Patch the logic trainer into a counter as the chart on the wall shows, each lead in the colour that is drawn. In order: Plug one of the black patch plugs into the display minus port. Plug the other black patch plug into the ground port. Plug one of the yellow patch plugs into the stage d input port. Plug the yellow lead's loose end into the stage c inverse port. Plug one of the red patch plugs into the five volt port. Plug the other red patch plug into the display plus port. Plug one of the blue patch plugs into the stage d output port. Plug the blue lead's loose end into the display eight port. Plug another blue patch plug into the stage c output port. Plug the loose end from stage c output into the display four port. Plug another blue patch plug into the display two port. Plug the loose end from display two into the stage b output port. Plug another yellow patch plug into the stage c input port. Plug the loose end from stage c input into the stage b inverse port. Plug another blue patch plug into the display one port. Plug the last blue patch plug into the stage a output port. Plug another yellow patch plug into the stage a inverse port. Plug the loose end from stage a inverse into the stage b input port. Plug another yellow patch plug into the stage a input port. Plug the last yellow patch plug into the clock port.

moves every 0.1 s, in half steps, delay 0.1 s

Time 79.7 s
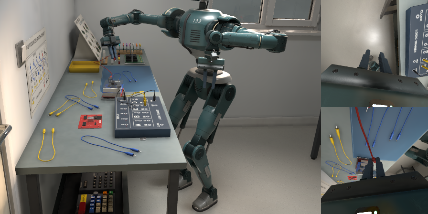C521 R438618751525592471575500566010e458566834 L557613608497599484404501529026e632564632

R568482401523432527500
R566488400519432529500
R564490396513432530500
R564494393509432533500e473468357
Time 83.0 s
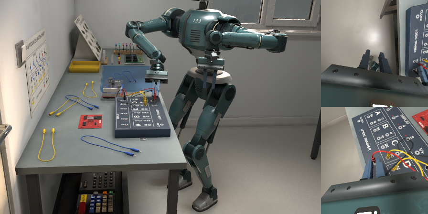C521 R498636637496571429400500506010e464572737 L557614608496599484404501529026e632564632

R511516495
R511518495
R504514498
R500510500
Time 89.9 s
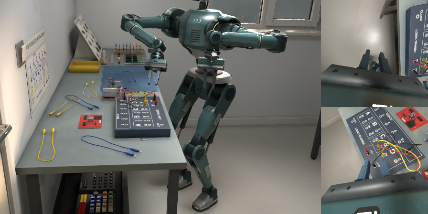C521 R492623657485576437403500523027e454560751 L557614607496599484404501529026e632564632

R429478618517540497500
R429484621516540494500
R431490622514540493500
R431494622514540493500
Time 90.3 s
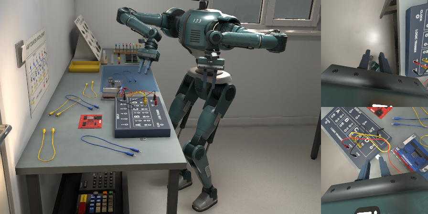C521 R476618685471583453414500552027e447555769 L557614607496599484404501529026e632564632

R431496622516538491500
R430496624514538490500
R433498623512538489500e499492614
R433498623512538489500
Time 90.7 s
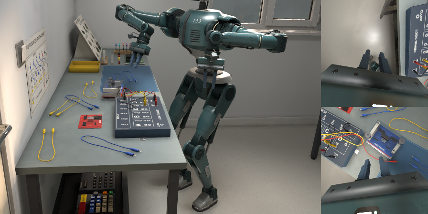C521 R463617707467588467429499570027e445554792 L557614607496599484404501529026e632564632

R434498622511538488500
R434498622511538488500
R435498620509538487500
R436496618509538487500
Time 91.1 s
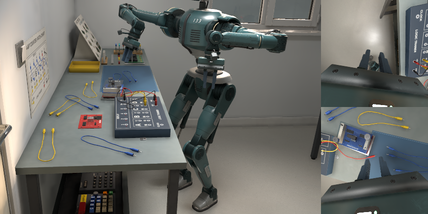C521 R449616732468593482450499586027e450556817 L557613608496599484404501529026e632564632

R436494618507538486500
R436492618506536484500
R439490618504534486500
R441490610503532488500
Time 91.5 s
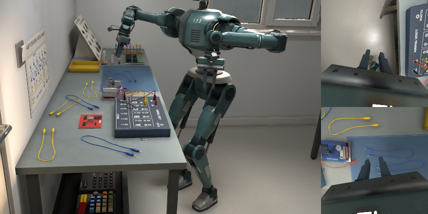C521 R436615757475597494474499597027e461562837 L557614608496599484404501529026e632564632

R449490596502528489500
R459490576501524491500
R473492552502516494500
R483496529502510497500
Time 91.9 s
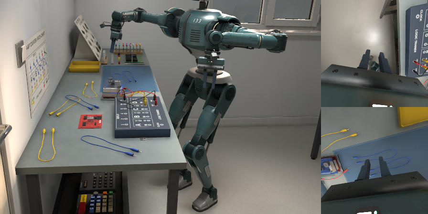C521 R426613776481598499493500600027e468565845 L557613608496599484404501529026e632564632

R491498513
hold
hold
hold
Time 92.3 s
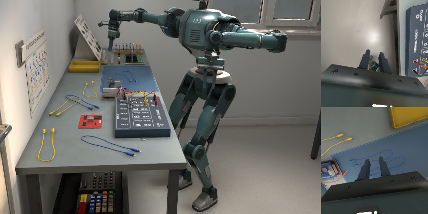C521 R425612779482598500496499600027e468565845 L557613608496599484404501529026e632564632

R506498487498510499500
R513494473499522497500
R524490449499542494500
R533486428499560494500e452466439
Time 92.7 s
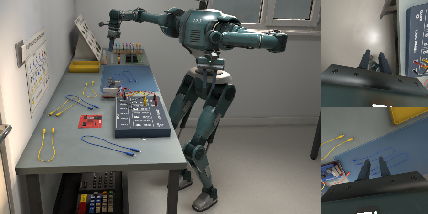C521 R427611773484599502512500599027e464563841 L557613608496599484404501529026e632564632

R541488412498570492500e446460426
R545492403498576492500e447458414
R548500400496576492500
R548502400494576494500
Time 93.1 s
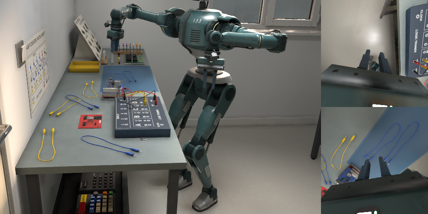C521 R436610753492599506560500580027e453555824 L557614608497599484404501529026e632564632

R549512398494578494500
R547526397493578496500
R544554402492572497500
R538580410491562499500e482514416
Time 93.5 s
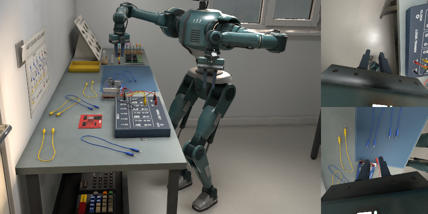C521 R446616732499600504592500539027e446554805 L557614607497599484404501529026e632564632

R529604428494550498500
R521614447496538499500
R512608467496524499500
R508592481496514502500
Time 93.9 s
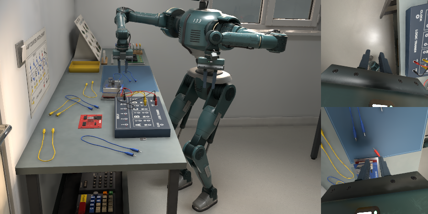C521 R452637720500600501599499511027e444561791 L557614607496599484404501529026e632564632

R504566491497508501500
R501542496
R498520499
hold
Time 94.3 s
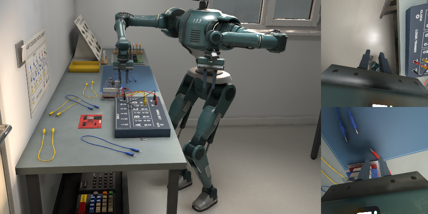C521 R452647719500600500600499508027e444566789 L557614608496599484404501529026e632564632

hold
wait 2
R499502502500498500509
R501506503500496500500
R501510506500496500500
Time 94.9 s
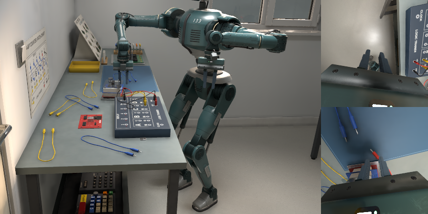C521 R452648719500600500600500509033e444567789 L557614608496599484404501529026e632564632

R502510504499496502500
R502510504499494502500
R501510506500494500500
R501512506500494500500
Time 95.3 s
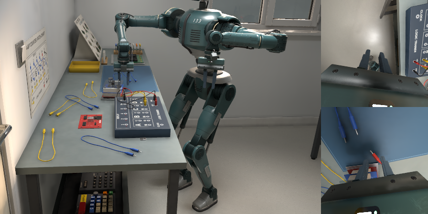C521 R452650720500600500599500513036e444568790 L557614608496599484404501529026e632564632

R501512506500494500500
R502512504
R502512504500498500500
R501512503500498500500
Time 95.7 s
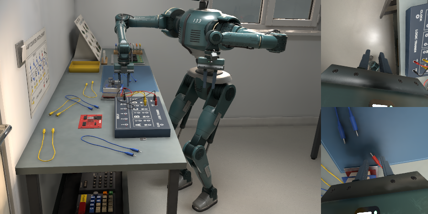C521 R453652721500600500599500516036e444569790 L557613608496599484404501529026e632564632

R500512500
R498510499
R500512500
R500512500
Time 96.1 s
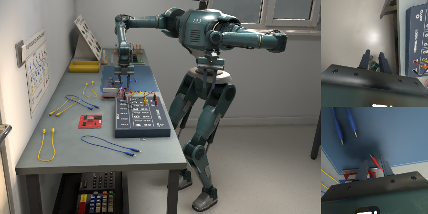C521 R453655721500600500599500517036e444570790 L557614607496599484404501529026e632564632

R500512500
R500512500
R500512500
R500512500
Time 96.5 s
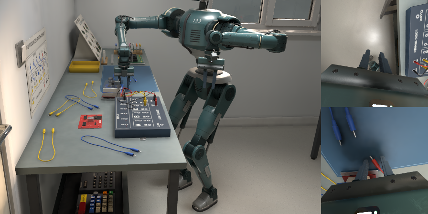C521 R453657721500600500599500517036e444571789 L557613608496599484404501529026e632564632

R500500500
hold
hold
hold
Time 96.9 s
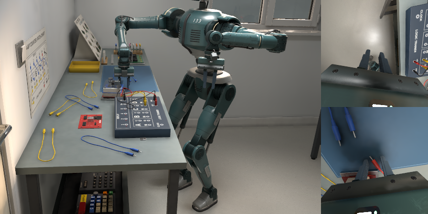C521 R453657721500600500599500517036e444571789 L557614608497599484404501529026e632564632

hold
hold
R501500498500500500465
hold
hold
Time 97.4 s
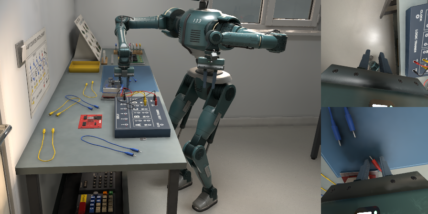C521 R453657721500600500599500517021e444571789 L557613608496599484404501529026e632564632

hold
hold
hold
R491494499
R493478500
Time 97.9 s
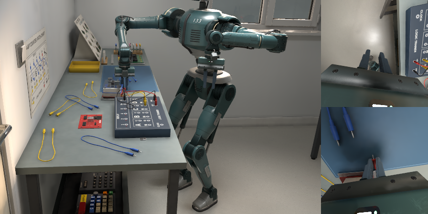C521 R454657721500600500599500517010e444571789 L557613608496599484404501529026e632564632

R508464503499498502500
R547464512499490502500
R582480521500482500500
R587498521502482501500
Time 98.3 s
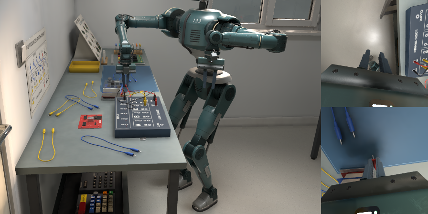C521 R460651723500600499598500522010e444568791 L557613608496599484404501529026e632564632

R570514518503486499500
R540524512501492498500
R514522504
R502514501
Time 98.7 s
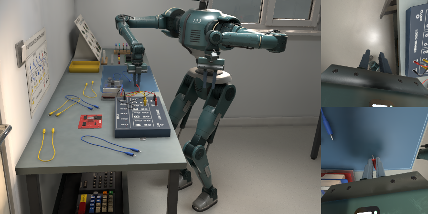C521 R472654726500600500595500530010e444571790 L557614607496599484404501529026e632564632

hold
hold
hold
R500504500
R500508500
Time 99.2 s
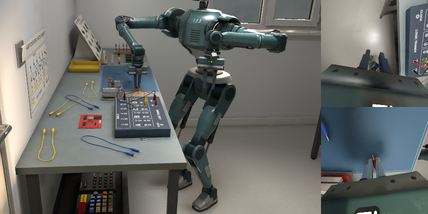C521 R472655726500600500595500530010e444571790 L557613608496599484404501529026e632564632

R500512500
R501512498
R501512498
R500512500
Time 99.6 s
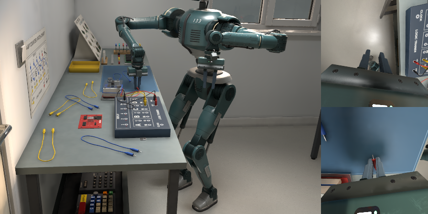C521 R472657726500600500595500530010e444572789 L557613608496599484404501529026e632564632

R500500500
hold
hold
hold
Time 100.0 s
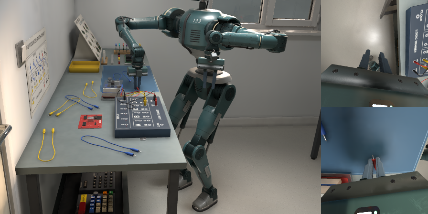C521 R472657726500600500595500530010e444572789 L557614608496599484404501529026e632564632

hold
hold
R500500500500500500516
hold
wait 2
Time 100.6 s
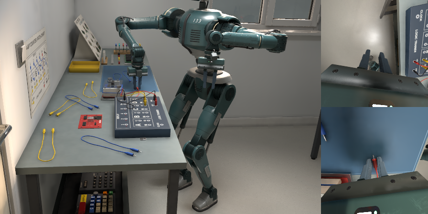C521 R472657726500600500595500530026e444572789 L557613608496599484404501529026e632564632

R500490500
R500474500
R499444502500498500500
R498412503
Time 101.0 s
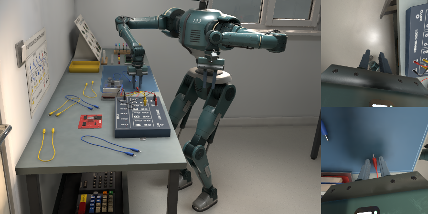C521 R472651726500600500595500530026e444570790 L557614607496599484404501529026e632564632

R490390515503488499500
R475384531504474501500
R457396551506460502500e511448570
R440414568506448502500e519458587
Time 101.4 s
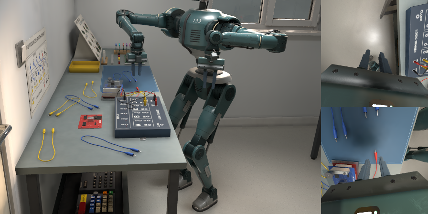C521 R468631730499600501591500542026e445559801 L557614607496599484404501529026e632564632

R427440584508438503500
R418464592507434504500
R413482596506430506500
R411492594504430508500
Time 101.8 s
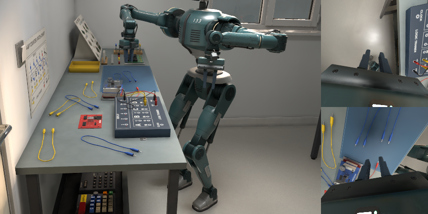C521 R452620747495600504565500576026e452558822 L557614608496599484404501529026e632564632

R411494597504430508500
R411492594503432509500
R419488586503438509500
R432482573502448508500
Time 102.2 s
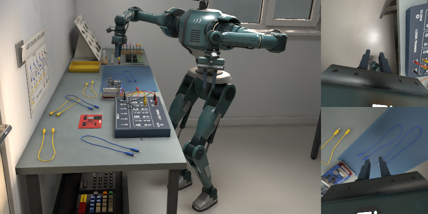C521 R434618768487599502521501598026e463563840 L557613608496599484404501529026e632564632

R450480553501462506500
R465484534501474503500
R481490518501486503500
R493496507501494503500
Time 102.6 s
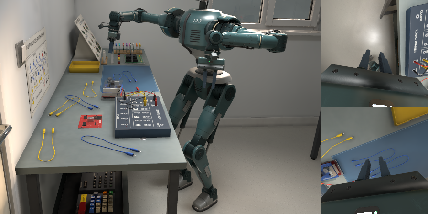C521 R425614778483599499496500600026e468565845 L557613608496599484404501529026e632564632

hold
hold
hold
hold
L489504517504498501500
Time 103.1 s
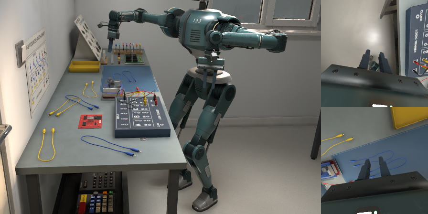C521 R424614778482598499495500600026e468565845 L557613608496599484404501529026e632564632

L474510536510494499500
L451518566518488498500
L432522592525484495500
L420520610528482494500
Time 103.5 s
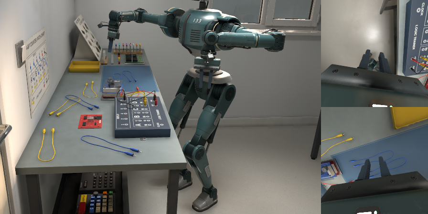C521 R424614778482598499495500600026e468565845 L550616617498600493403500523026e623561628

L415514617529482496500e403468469
L413508620529482496500e397470475
L411504619531480497500e397474482
L411502619530480498500e400484489
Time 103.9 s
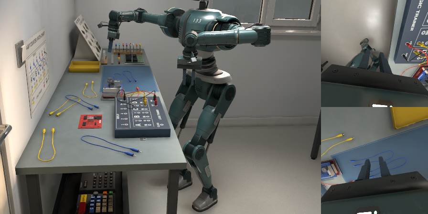C521 R424614778482598499495500600026e468565845 L532619642502599514401501510026e602555622

L411500619529482500500e401494494
L410500618528482502500e402502500
L408500617529482503500e402504507
L408504617529482503500e403510512
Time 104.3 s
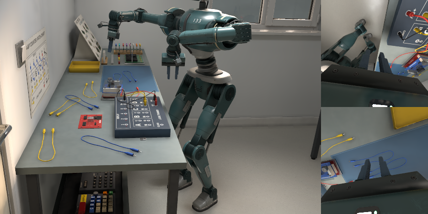C521 R424614778482598499495500600026e468565845 L514619666500594534400501497026e581554623

L408506617528482504500e404520518
L406512616527482506500e409530521
L408520614529482507500e408534530
L410532611526482508500e412542535
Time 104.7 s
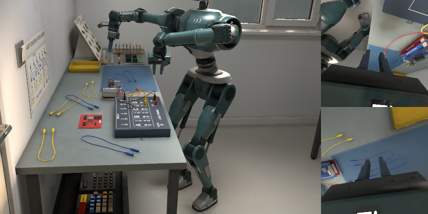C521 R424614778482598499495500600026e468565845 L495621691493586551401501485026e561559627

L413546606524482507500e417558538
L420566596523486508500e425572544
L429584582519488508500
L445590562514490507500
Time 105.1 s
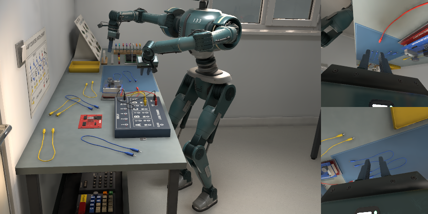C521 R424614778482598499495500600026e468565845 L479632712484575564403501474026e545573637

L463584541508492506500
L481564518
L489542505501498503500
L496520499
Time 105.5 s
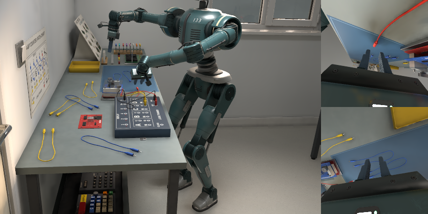C521 R424614778482598499495500600026e468565845 L472647720479571567405501470026e541584642

hold
hold
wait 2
L500502500
L501504506500504500500
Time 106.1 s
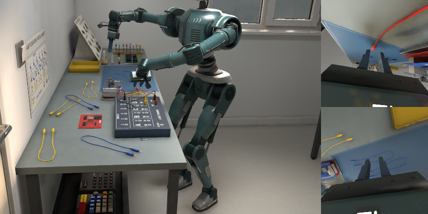C521 R424614778482598499495500600026e468565845 L472649720479571567405500470026e541584642

L501506510500506500500
L499504512502506501500
L499504512502506501500
L499506512500506500500
